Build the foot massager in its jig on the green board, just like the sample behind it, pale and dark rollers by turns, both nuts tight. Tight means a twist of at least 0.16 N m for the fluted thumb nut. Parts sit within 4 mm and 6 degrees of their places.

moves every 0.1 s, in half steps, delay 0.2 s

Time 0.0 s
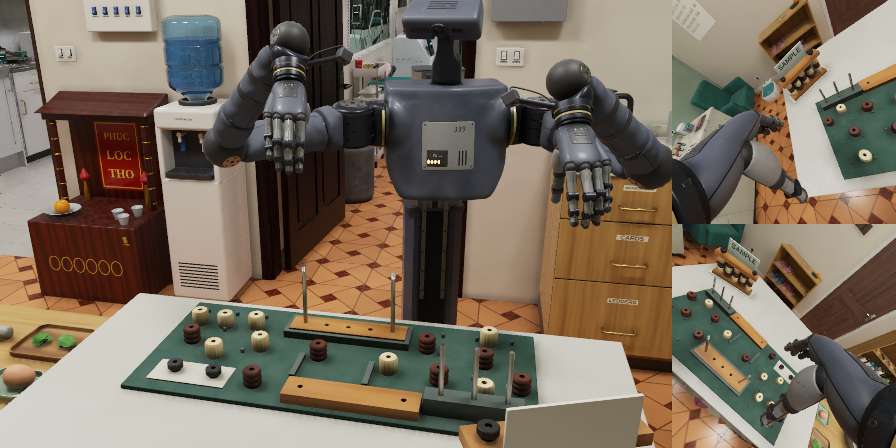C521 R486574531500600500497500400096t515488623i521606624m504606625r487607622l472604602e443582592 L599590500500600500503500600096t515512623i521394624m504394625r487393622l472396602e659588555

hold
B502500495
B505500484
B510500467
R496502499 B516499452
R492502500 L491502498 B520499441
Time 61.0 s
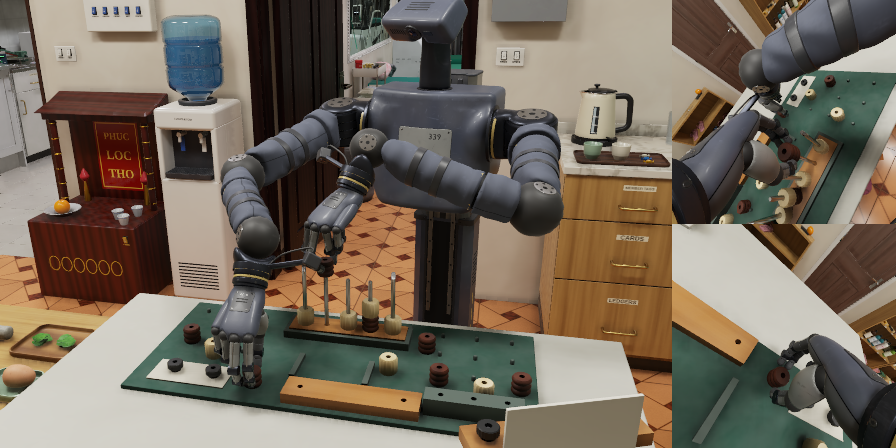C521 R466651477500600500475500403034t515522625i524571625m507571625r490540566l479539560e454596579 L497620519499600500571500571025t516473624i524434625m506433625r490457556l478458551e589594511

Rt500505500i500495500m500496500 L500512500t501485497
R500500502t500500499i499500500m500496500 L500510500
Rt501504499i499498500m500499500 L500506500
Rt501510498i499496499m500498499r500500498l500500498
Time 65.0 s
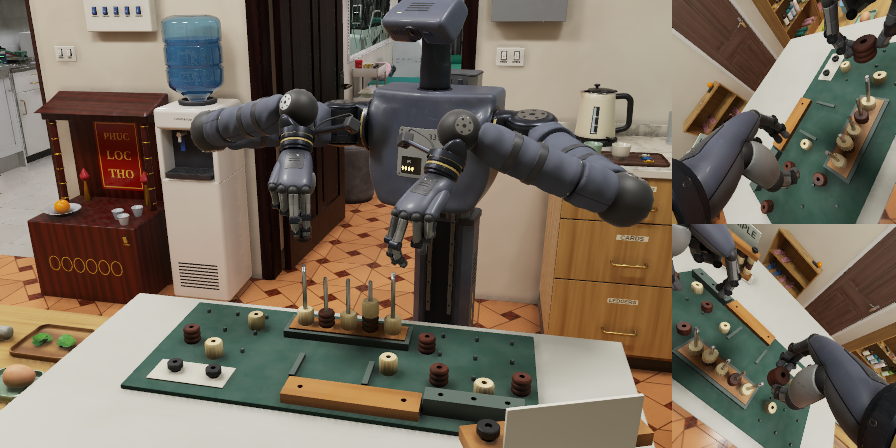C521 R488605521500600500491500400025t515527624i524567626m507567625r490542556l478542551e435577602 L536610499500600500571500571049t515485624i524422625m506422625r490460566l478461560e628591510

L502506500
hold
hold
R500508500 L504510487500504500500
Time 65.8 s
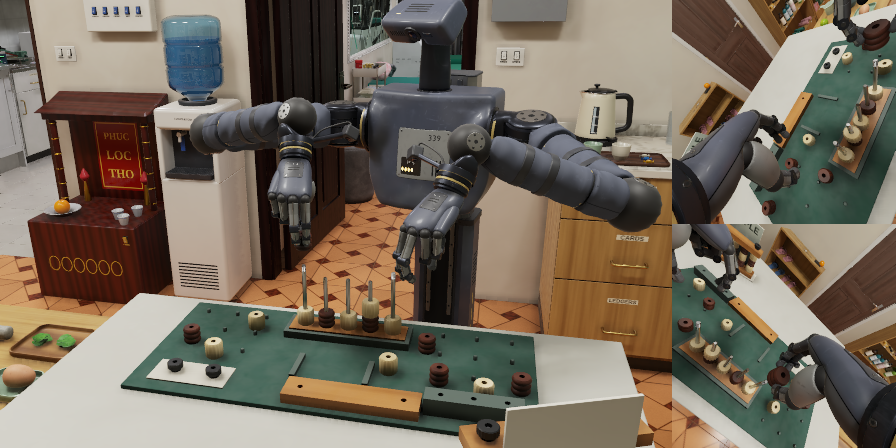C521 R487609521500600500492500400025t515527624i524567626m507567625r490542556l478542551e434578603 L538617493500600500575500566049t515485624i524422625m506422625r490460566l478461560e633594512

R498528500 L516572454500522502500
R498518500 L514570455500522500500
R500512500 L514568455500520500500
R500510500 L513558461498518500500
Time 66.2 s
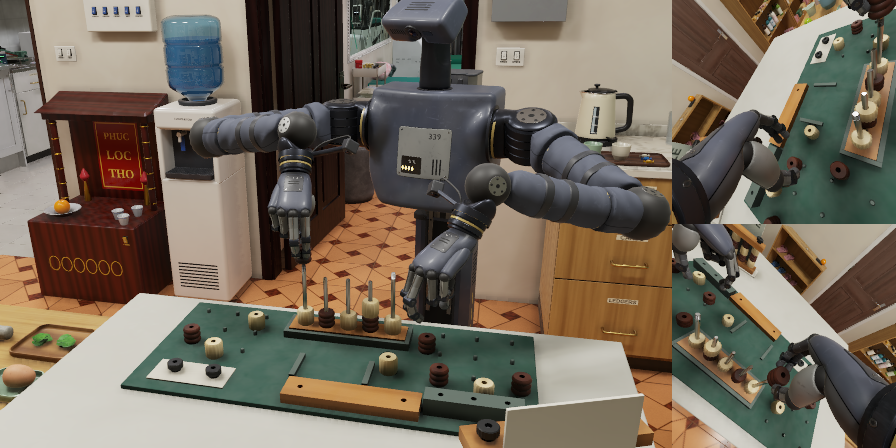C521 R487615521500600500492500400025t515527624i524567626m507567625r490542556l478542551e434580604 L541631483500600500585500553049t515485624i524422625m506422625r490460566l478461560e638600515

R500510500 L512544469498514500500
R500510502 L506528480500510500500
R500510500 L502518489
R500506500 L501510496500502500500
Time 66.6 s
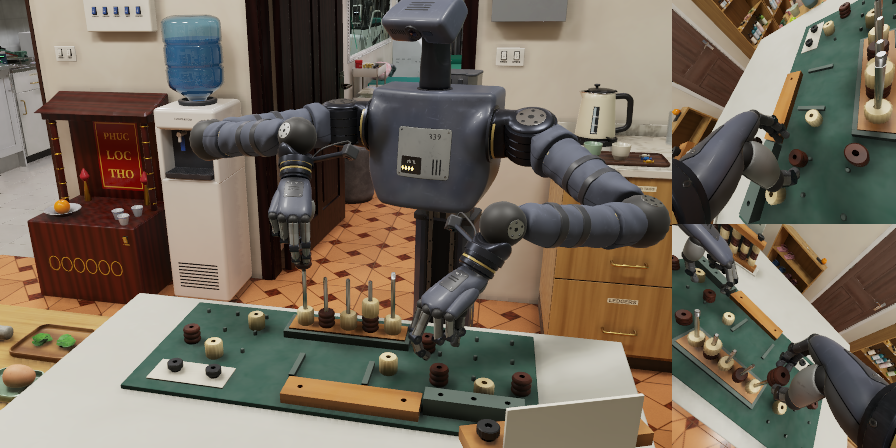C521 R487617521500600500492500400025t515527624i524567626m507567625r490542556l478542551e434582604 L544641476500600500590500544049t515485624i524422625m506422625r490460566l478461560e638603516

hold
hold
hold
R498510500 L500512500
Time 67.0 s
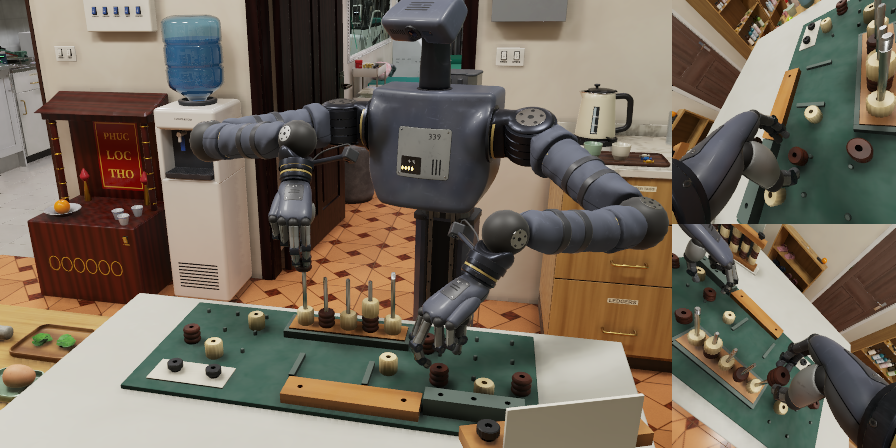C521 R487618521500600500492500400025t515527624i524567626m507567625r490542556l478542551e434582604 L544643475500600500590500543049t515485624i524422625m506422625r490460566l478461560e638604516

R498522500 L498524502
R500538500 L498532502
R500548500 L500530500t500496500i500504500m500504500
R500558500 L500522500t500495500i500505500m500505500
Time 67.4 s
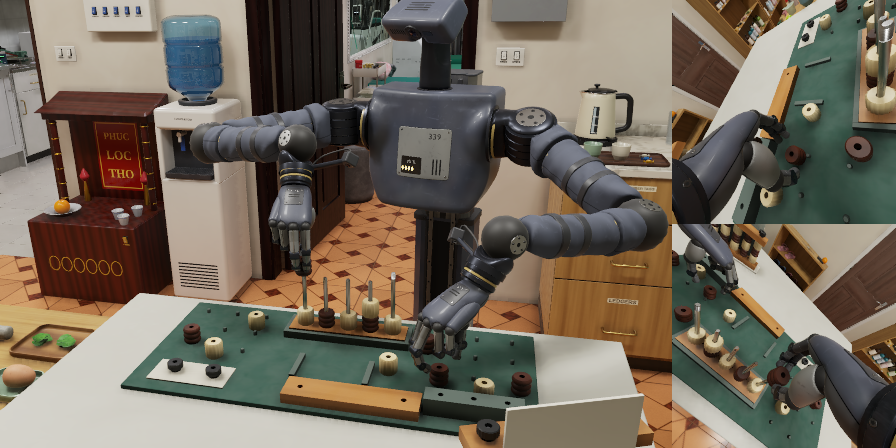C521 R487623521500600500492500400025t515527624i524567626m507566625r490542556l478542551e434584604 L544647476500600500590499543049t515485624i524422625m506422625r490460566l478461560e638605517

R500560500 L500514500498500502500
R500552500 Lt500496500i500504500m500505500
R500540500 L500500500500500500500t500497500i500504500m500505500
R500526500 Lt500497500i500504500m500505500
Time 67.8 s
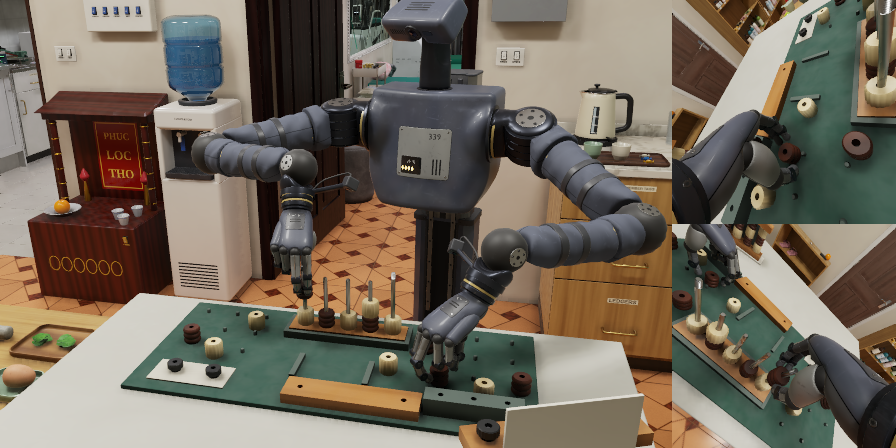C521 R487635521500600501492501400025t515527624i524567626m507566625r490542556l478542551e434591605 L544651476500600500590500543038t515480624i524427625m506427625r490460566l478461560e639607517

R500516500t501510498i499494498m499495498 L500500502t500497500i500504500m500505500
Rt500503499i500498499m500498499 Lt500497500i500504500m500505500
R500502500t500499500i500501500m500501500 L500500500t500497500i500504500m500505500
Rt500498500i500503500m501503500 Lt500497500i500504500m500499500
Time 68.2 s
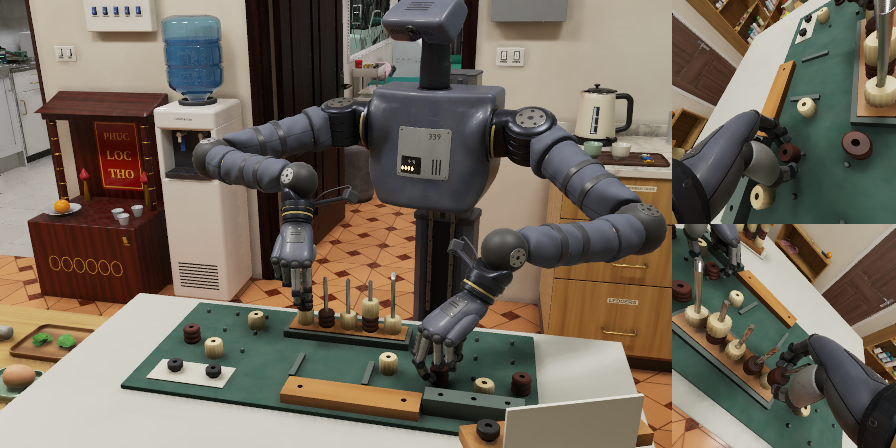C521 R487639521500600500492500400026t515526624i524567625m506566625r490542556l478542551e434593605 L544650476500600500590500543030t515477624i524432625m506433625r490460566l478461560e639607517

Rt500498500i500504500m500504500 L500498500t500501500i500504500m500499500
R500498502t500496500i500505500m500505500 L500486502500498500500t500498500i500501500m500502499
R500492500i500504500r500499502l500499502 L499470504500496500500t500493499i499502499m500506499r500500499l501499498
R500474500t500492500i500508500m500508500r500499504l500499503 L491454518500488500500t501491498r500500497
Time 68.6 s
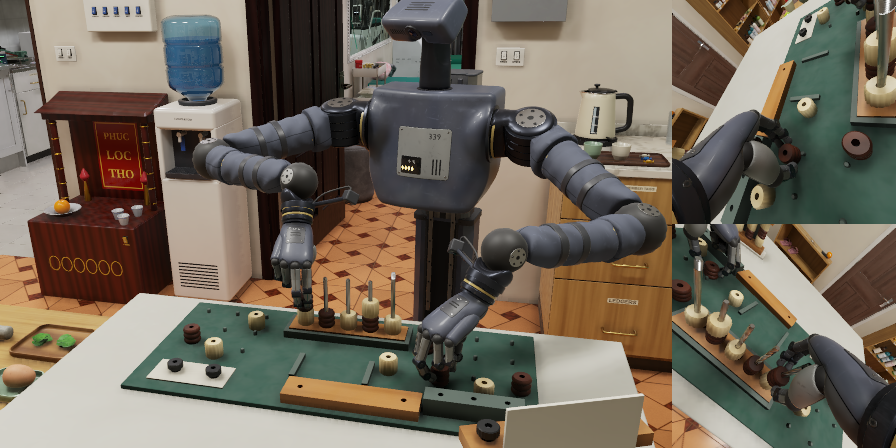C521 R487639521500600500492500400033t514523624i524571625m507570625r490542556l478542551e434593605 L544649476500600500590500543029t515478624i524435626m506433625r490460566l478461560e639607517

R494462501r501497505l501497504 L484444536500480500500t501490498i499503499l501499497e499478492
R469470506498506500500i500504500r500499506l501499505 L480432546500474500500t501490498i500504499m499506498r500500497
R439492512500514500500 L477426551500470500500t500489498i500505499m499507497r500500497l501500498
R419518515500516500500r500501503l500500503e481500550 L474422554500470500500t500488498i500506499m500508497l500500498
